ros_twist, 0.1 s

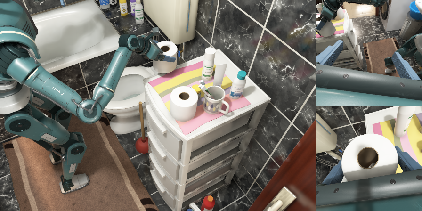R 619 -277 1041, 81 3 -59, 2 -100 -1, 100. L 366 77 1183, -12 -86 -49, -93 27 -25, 110. Camera 147 -1082 1844, 29 55 -78, 88 -48 -1

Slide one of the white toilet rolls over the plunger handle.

right_twist: {linear: {x: -0.062, y: 0.213, z: 0.035}, angular: {x: -0.03, y: -0.05, z: 0.58}}
right_gripper: {position: 0.099}
left_twist: {linear: {x: 0.000, y: 0.000, z: 0.000}, angular: {x: 0.00, y: 0.00, z: 0.00}}
left_gripper: {position: 0.110}
